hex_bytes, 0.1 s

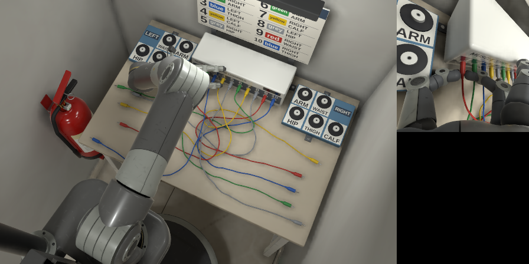R -45 1430 780, 63 68 39, 78 -51 -37, 6, tips 0 -17 156, 30 118 162, 0 13 159, -30 96 176. Base. Camera 1470, -3 93 36, 100 3 0

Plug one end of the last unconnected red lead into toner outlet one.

800800800800800800EA78007F27FF8008008008008118008008008008018007FD
